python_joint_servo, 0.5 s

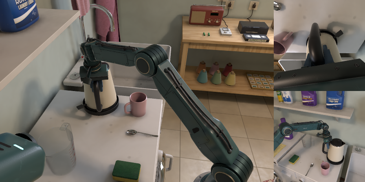R joints -13 47 61 18 64 -154, 613 89 1004, 15 -11 -98, 50 87 -2, 24. Camera -141 417 1604, 64 -46 -61, -59 -81 -1
arm.servo_j([-0.222, 0.820, 1.072, 0.309, 1.110, -2.683])
arm.gripper.move(0.024)

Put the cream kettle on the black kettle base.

arm.servo_j([-0.215, 0.803, 1.120, 0.269, 1.062, -2.646])
arm.gripper.move(0.060)
